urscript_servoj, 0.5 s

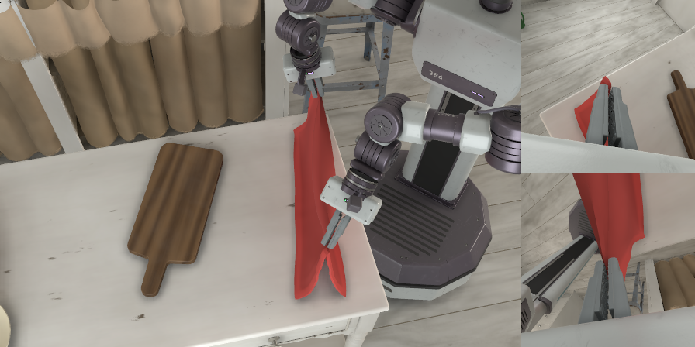R joints 142 63 -119 139 -75 40 -46, 307 -267 991, -15 21 -97, 53 -81 -26, 5. L joints 113 -2 -106 91 -75 -26 4, 645 -50 999, 75 -1 -67, 0 -100 2, 4. Torso joints 639. Camera 1166 153 2175, -43 -30 -85, -55 83 -1
servoj([2.4865, 1.1028, -2.0773, 2.4285, -1.3053, 0.6998, -0.7996]) # right
rq_move(244) # right
servoj([1.9697, -0.0270, -1.8429, 1.5875, -1.3054, -0.4521, 0.0629]) # left
rq_move(245) # left
set_torso([0.639])

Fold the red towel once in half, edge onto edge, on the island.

servoj([2.4406, 0.8077, -1.8927, 2.4177, -1.0927, 0.9545, -0.3046]) # right
rq_move(239) # right
servoj([2.0983, 0.1527, -1.8629, 1.8041, -1.2305, -0.4469, 0.0175]) # left
rq_move(241) # left
